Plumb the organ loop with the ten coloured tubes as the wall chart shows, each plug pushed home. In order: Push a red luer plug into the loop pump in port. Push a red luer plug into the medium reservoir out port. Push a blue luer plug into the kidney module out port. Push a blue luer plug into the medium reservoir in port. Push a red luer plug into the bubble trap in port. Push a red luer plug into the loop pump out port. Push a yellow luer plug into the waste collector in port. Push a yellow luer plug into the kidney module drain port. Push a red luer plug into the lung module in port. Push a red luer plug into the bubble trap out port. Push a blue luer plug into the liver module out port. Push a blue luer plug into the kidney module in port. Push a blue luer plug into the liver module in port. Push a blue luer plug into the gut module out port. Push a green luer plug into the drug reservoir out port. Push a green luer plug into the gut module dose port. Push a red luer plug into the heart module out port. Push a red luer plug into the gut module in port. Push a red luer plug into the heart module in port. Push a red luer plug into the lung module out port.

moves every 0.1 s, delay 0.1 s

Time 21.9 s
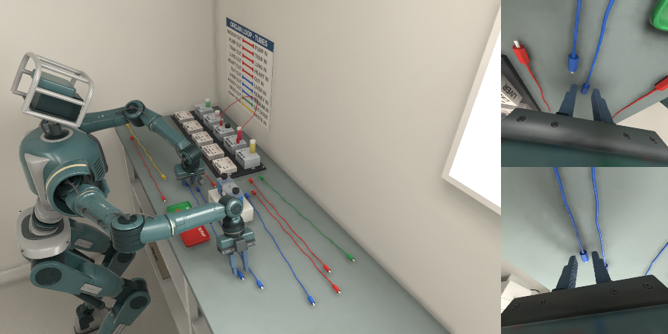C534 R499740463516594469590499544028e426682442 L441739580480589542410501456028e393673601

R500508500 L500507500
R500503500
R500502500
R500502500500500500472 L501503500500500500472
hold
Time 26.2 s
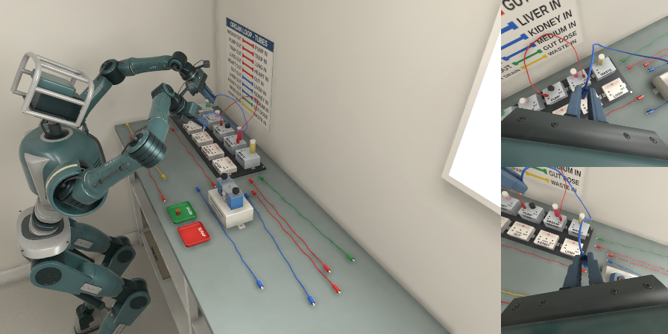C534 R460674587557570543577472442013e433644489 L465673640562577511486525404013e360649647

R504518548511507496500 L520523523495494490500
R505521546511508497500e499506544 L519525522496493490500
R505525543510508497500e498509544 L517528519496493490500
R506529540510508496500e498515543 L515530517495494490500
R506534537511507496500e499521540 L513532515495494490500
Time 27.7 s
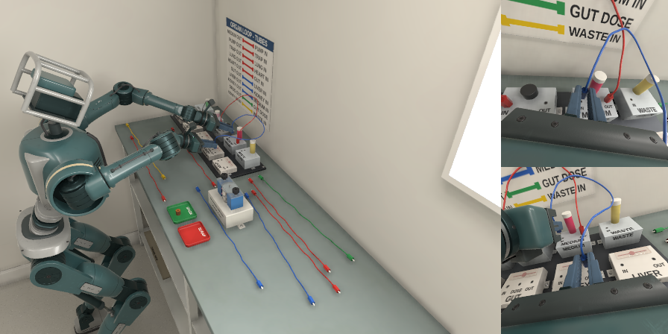C534 R466724633583535543546501411013e432674542 L483718660587545522525500403013e363677659

R500499500
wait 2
R500504500 L500504501
R500508500 L500508501499500500500
R500508501 L500509500
R499505500 L500506500
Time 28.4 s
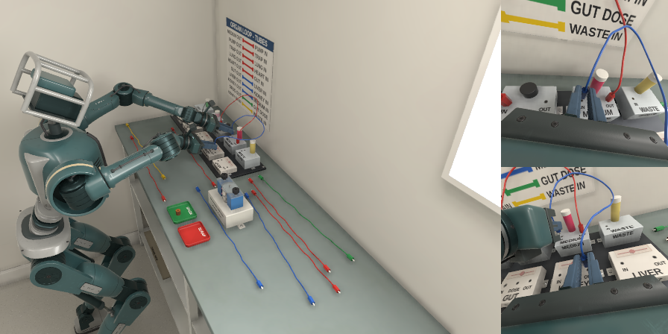C534 R466726633583535543546501411013e432675542 L483720661586545522525500403013e363678659

R499503500500500501500 L500503500
R500503500 L500502500
hold
R500503500 L500503501
R500507500499500502500 L500509501500500502500e503498497
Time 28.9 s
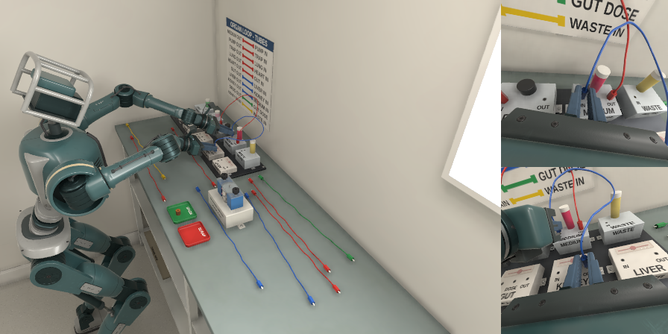C534 R466728633583536543546501411013e432676542 L483722661587545522525500403013e363680659

R499513500498499504500 L500515501499500504500
R499518500497499505500 L499521502499499505500
R498523500496500506500 L499528502499499507500
R498528500495500507500 L499532502498499508500
R498531500 L498535503498500508500
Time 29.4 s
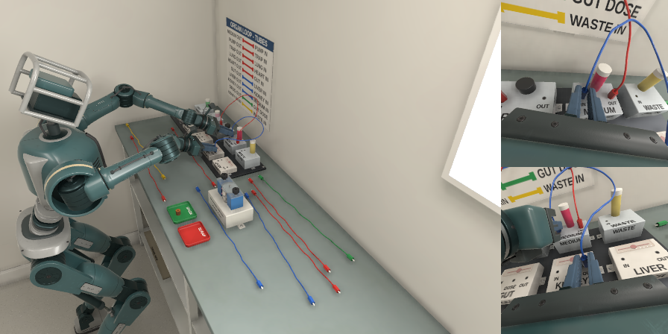C534 R466729633582537543546501411013e432678542 L483723661586547522525500403013e365679658

R498531500495499507500 L498533503
R498525500 L498532503
R498517500497500505500e499499501 L499522502499499505500
R499509500499500501500 L499512501500499501500
R500503501500500500500 L499504501500500499500
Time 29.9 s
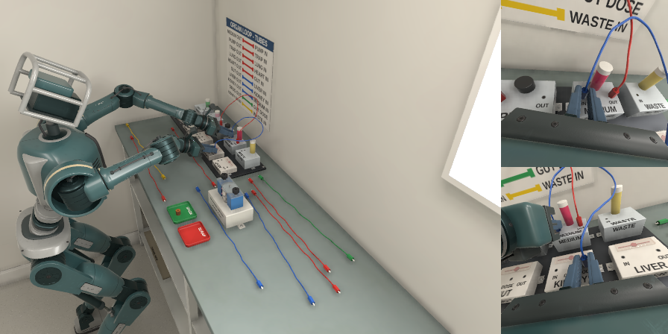C534 R466730633582537543546501411013e432678543 L483724660586546522525500403013e365680658

R500498501501500499500 L500499501500500499500
L500498501e501495499
R500497501501500499500
hold
hold
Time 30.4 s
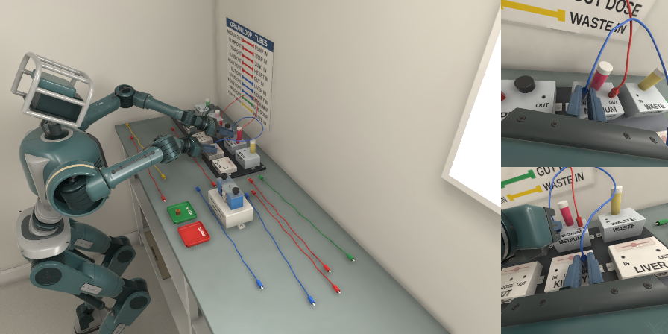C534 R466730633583537543546501411013e432678543 L483724661587545522525499403013e364680659

R500497501501500499510 L500498500501500499510
R500497501501500499508 L500498501501500499508
hold
R500501500
R494499496 L494499497
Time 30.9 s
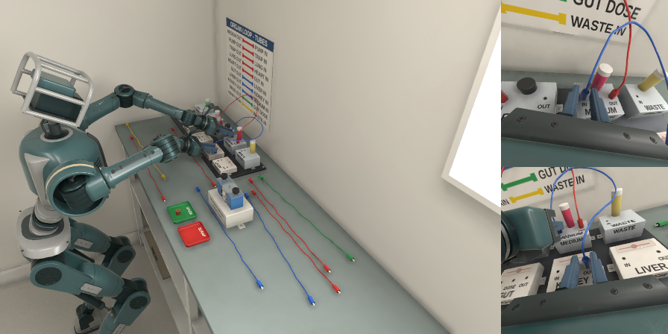C534 R466729633583536543546501411021e432677543 L483723661587544522525500403021e363680659

R483494491 L484493495
R478489489497498501500 L477486495501502503500
R479488490490494503500 L476483495503505508500
R485487491486491504507 L478482496505507511507
R488486492485490505500e500474486 L480481499506508513500
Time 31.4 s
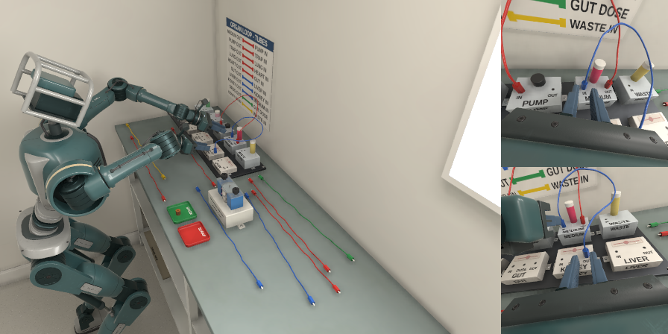C534 R457724629579542545551494414021e432671540 L473717658584550519520505402022e356674662

R491485492485490505500 L481481503506508513500e487476499
R493484492485490505500 L480481505506509513500e487487502
R496485490485490505500 L479484507506509514500e487492503
R497485489485490505500 L479484508506509514500
R498484488485490505500 L477487509506509514500
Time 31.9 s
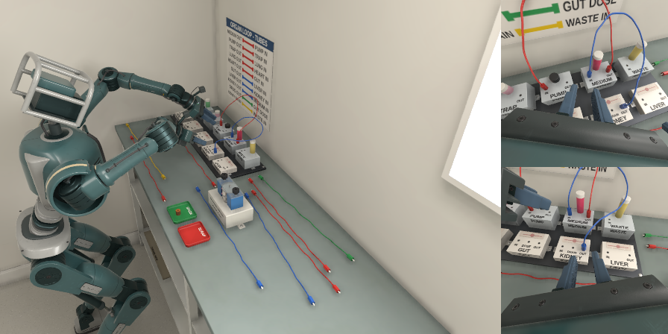C534 R452716624566561544568477430028e433659531 L462707660572568513501518402028e349662662

R500486487485490504500 L476489512506509513500
R502487485485490504500 L476492514506509513500
R504488483485490505500 L475494515506509513500
R505490482485490505500 L475496516506509513500
R506492481485490504500 L475498516506509514500
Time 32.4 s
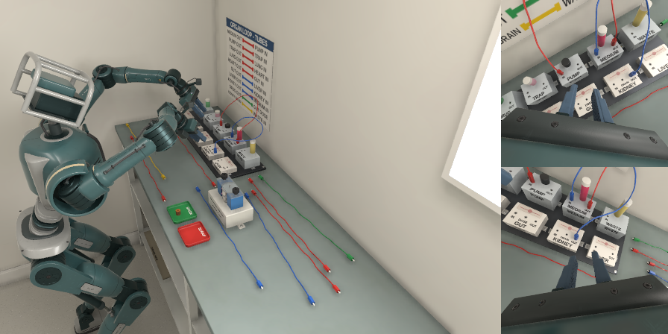C534 R453708615552578536582467453028e433653523 L448702667555583511478526406028e344660664

R507494480485490505500 L474499517506509514500
R508497480485490505500 L474501517506508513500
R509500480485490504500 L474504518506508513500
R509502480485490504500 L475506518506509513500
R510503479485490505500 L475506518506509513500e498496499
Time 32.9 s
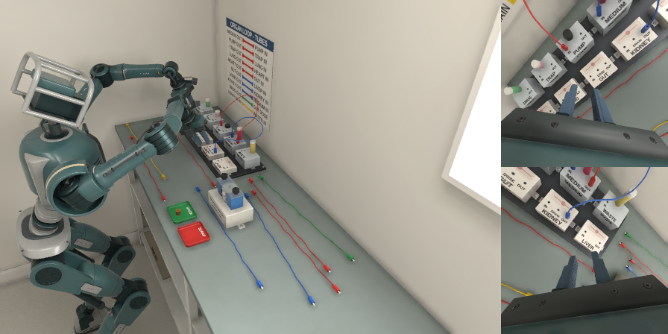C534 R457706604539590521591465480028e435653518 L434703676534593513456528415028e341659665

R510505479484490505500 L475508518506509514500
R509508480485490504500 L476509517506508513500
R509511482485490504500 L477512518506508513500
R509512482485491505500 L477513517506509513500
R508514483485490505500 L478514517507509513500
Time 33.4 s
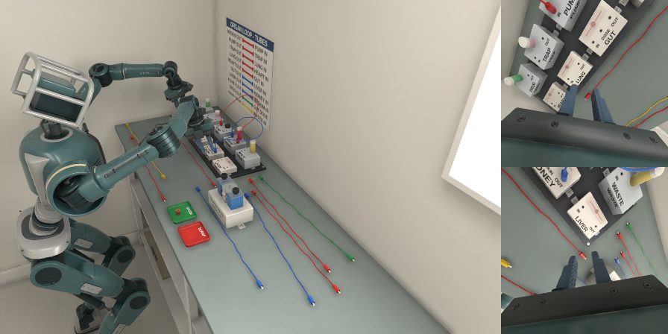C534 R462710594529596501596471507028e437656519 L420708686513597519436523427028e339659665

R507515484485490504500 L479516516507509514500
R507516486485490504500 L480518515506508514500
R506518488485490505500 L482519514506508513500e502510504
R505519490485490504500 L483521513506509513500
R503519492485490504500 L486524511506509513500
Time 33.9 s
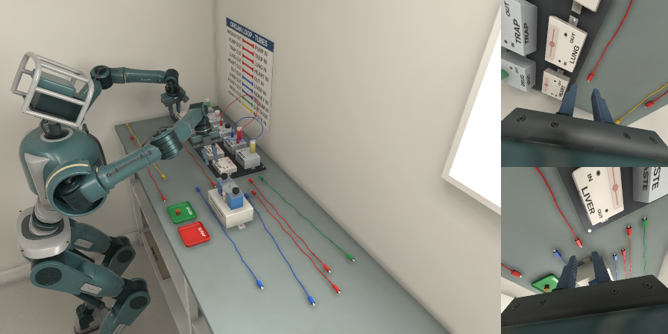C534 R466719586522595478594485532028e437662524 L409717694492595530420512441028e340662666

R502519493485490504500 L490525509506509513500
R502519494487492504500 L494523506505507511500e509512501
R501518497492495502500 L497521503503504507500e506515503
R500513499496498501500 L498515501501502503500
R500506500
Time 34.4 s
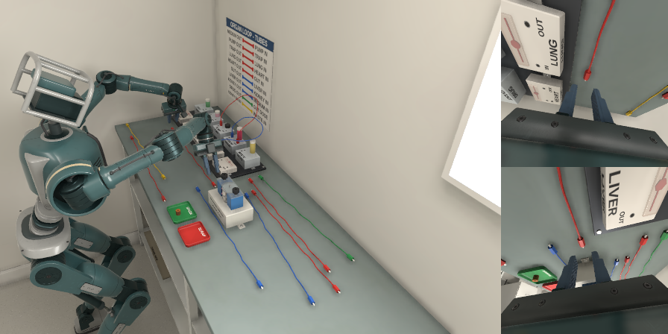C534 R467730583521590461588500547028e436669533 L405730698479589540412501452028e343668667

hold
hold
R499511498501500500500 L500511500
R499522496 L499521500501501500500
R500523497 L499522500
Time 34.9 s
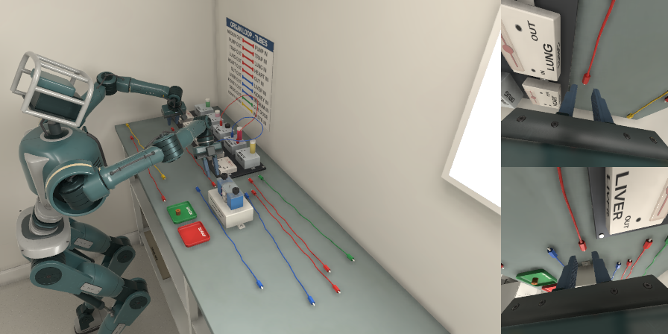C534 R467733582521590461589500547028e436670533 L405733698479589540412501452028e344669668

R500518499 L500518500
R500515500 L500515500
R500512500 L500512500
R500507500 L500507500
hold
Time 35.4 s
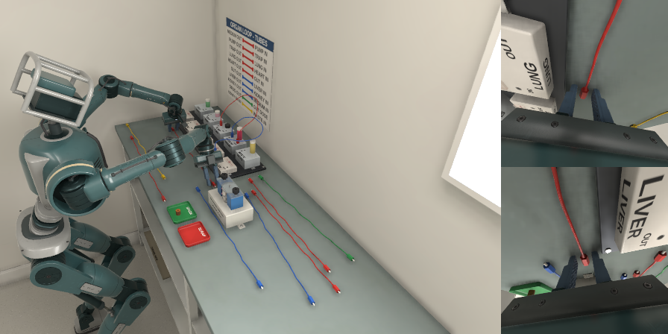C534 R467742582521590461589500546028e438675533 L405741698479589541412501453028e344673668

R500503500500499500500
R500503500500499500473 L500504500499500500472
R500503500500500500500
hold
hold
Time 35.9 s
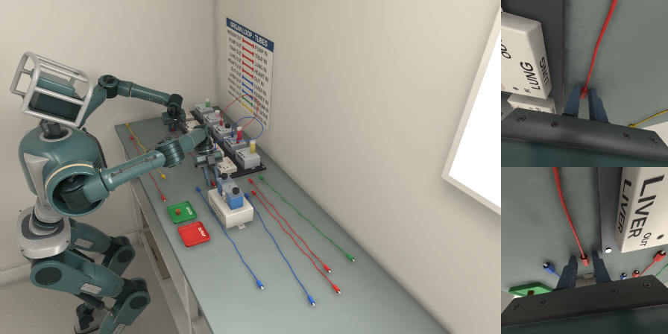C534 R467742582522590461588499547028e438675533 L404741698479589541412500453014e344673668

L502503501500500500500
hold
hold
hold
hold
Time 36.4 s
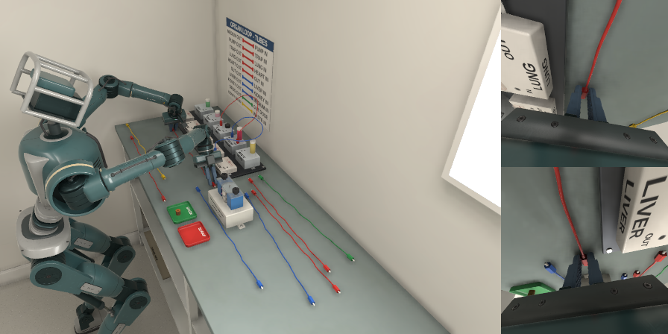C534 R467742582521590461588500547013e438675533 L405741698478589541412500453013e345673668

hold
R501492501502502499500 L502492500499499497500
R501480502505503499500 L503479500498497494500
R500468502510506498500 L503467499496493490500
R500464503514509497500 L503462498494491487500
R501464505516510497500 L506461498494490486500
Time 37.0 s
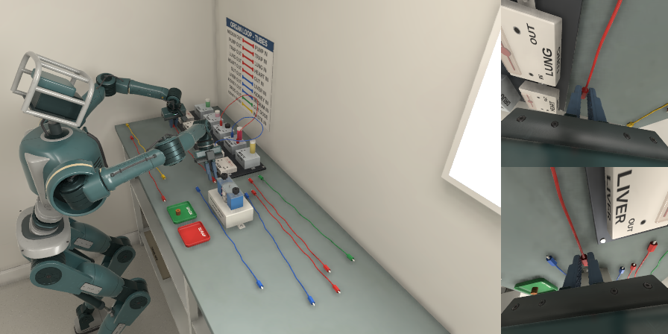C534 R467734583521592467591494542013e438670529 L406733698484592537415506448013e341671669

R502465507516510497500 L507462498494489486500
R503464507515510497500e498480482 L509461497494489485500
R503464508515510497500 L511461498494490485500e491489498
R503464509516510497500 L513462498494490485500e494488497
R504464510516510497500 L514462497494490486500
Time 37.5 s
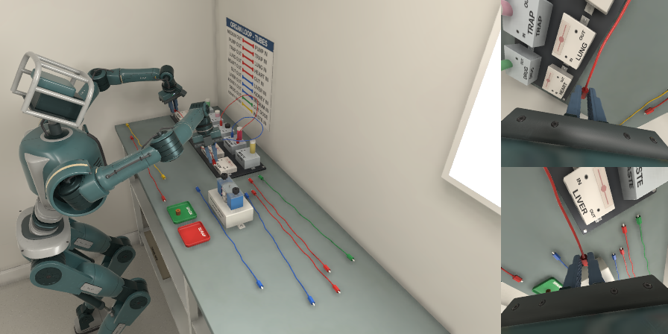C534 R468714586523597492596479520013e439659518 L410712696505597525431521431013e334665669

R506464511516510497500 L516463497494490486500
R506465513516510497500 L518463497494490485500
R507465515515510497500 L521465496494490485500
R508465516515510496500 L523465496494490485500
R509467518516510496500 L526467497494490485500
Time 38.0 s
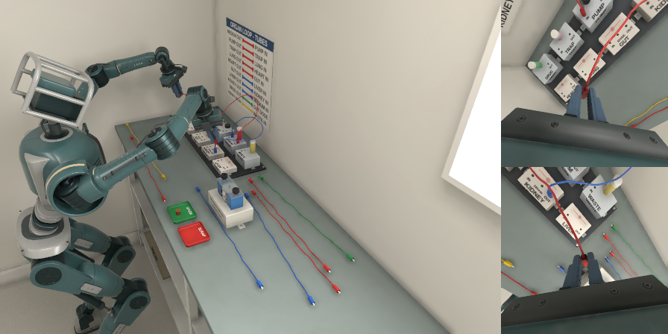C534 R471694593529595516596472494013e437653512 L419691694528594517453529417013e334661667

R510468520516510497500 L529469496494490485500
R512470523516510497500 L533474496495490485500
R513473526516510496500 L536478496495490485500
R515479529516510496500 L539484495494490485500
R516485532516510496500 L540491494494490485500
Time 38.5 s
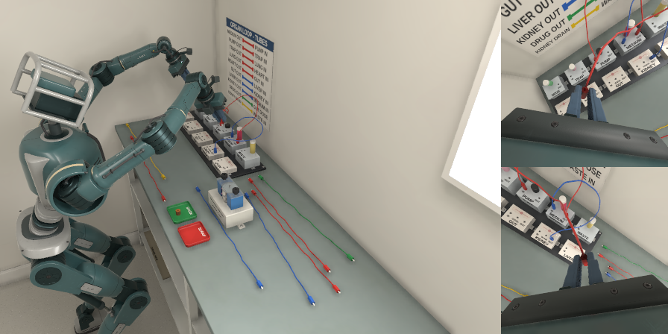C534 R477677604539584536590472467013e434650515 L436675692551585514478529407013e342658663

R518494534515509496500 L541499495494490485500
R518502534515509497500 L540505496494490485500
R517509532516510497500 L539510496494490485500
R517514530516510496500 L538514495495490485500e511509498
R516517529516510496500 L536516495495490485500e510509498
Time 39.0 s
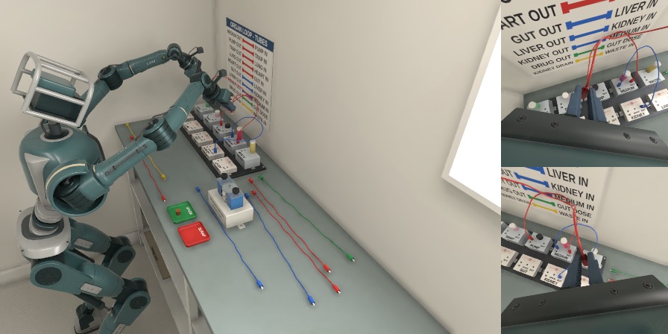C534 R486674622552569551580481443013e433654526 L458675690570570517504520402013e351661661

R515519528516510496500 L535518495494490485500
R515521526516510496500 L534521497494490485500
R514521524515510497500 L532520497494490485500
R510517519512508498500e493512519 L524516498496492488500
R506511513509505498500 L516510498497495492500
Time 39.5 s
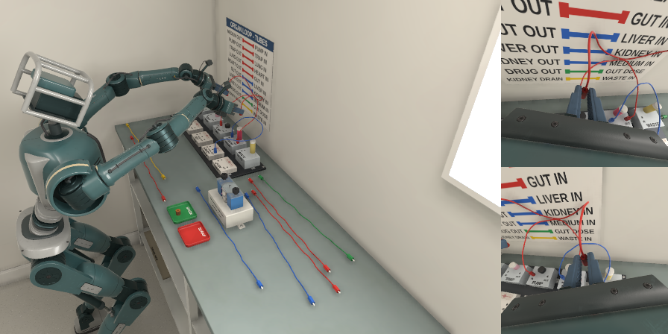C534 R494685637566549557567496425013e432663536 L477685688583550526527505404013e359668659

R503504506 L508505499498498496500
hold
R501500499
hold
hold
R500500500
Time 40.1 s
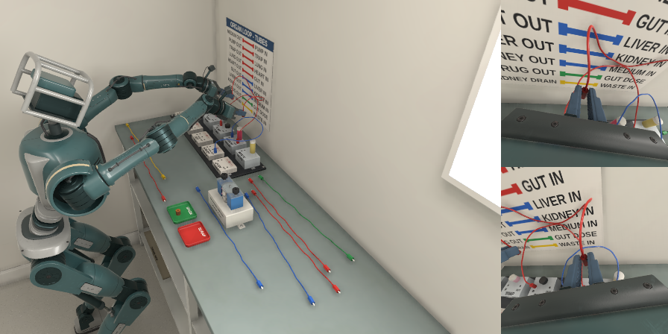C534 R496688641569544557563501423013e430665540 L482688688585545528531500405013e362670658

B500502505
B501506519
B502512537
B503517549
B503517550
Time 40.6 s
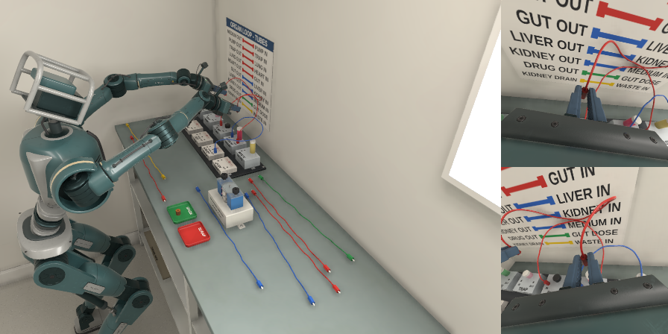C534 R487688656565544563569501428013e429665548 L469688702582545535539500408013e354669662

B502514540
B501507522
R501499498501500500500
hold
R501500499
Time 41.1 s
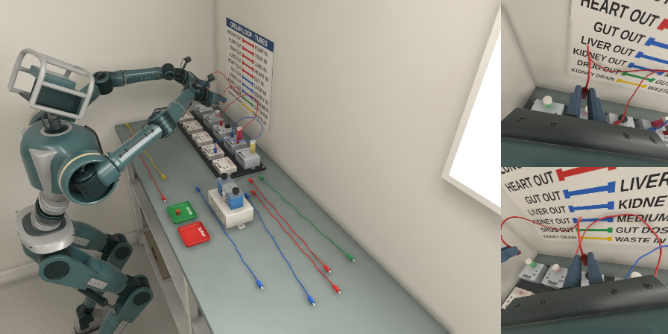C534 R473688676559543568576501435013e426665565 L451688719579545542547500412013e337670669

hold
hold
hold
R500501500 L500501500
R502508500 L501508500
R504518500 L503518499
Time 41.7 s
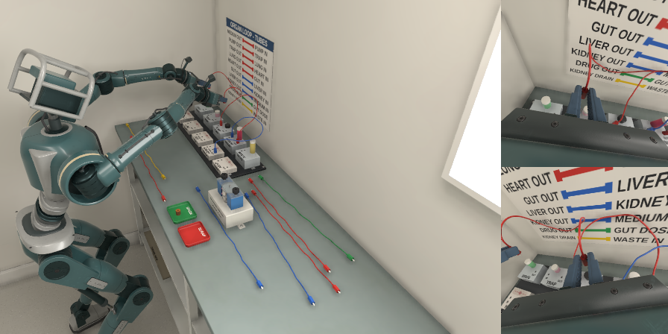C534 R473688675559543569576501435013e426665564 L451688719579545542547500412013e338670669

R504532500 L503532499
R502544500 L502543499
R500550500499501500500 L500549500
R500549500 L500547500
R499538500 L500538499
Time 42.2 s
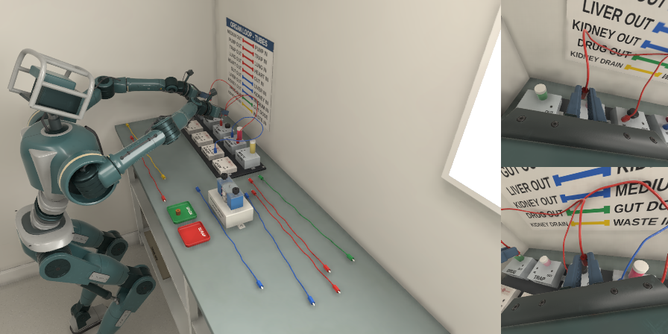C534 R475707675559544568575501434013e428673565 L452707719579545543548500412013e338676670

R500526500 L500526499
R500512500 L500512499
R500504500 L500503500
hold
hold
R500503500500500501500 L500504500499500501500
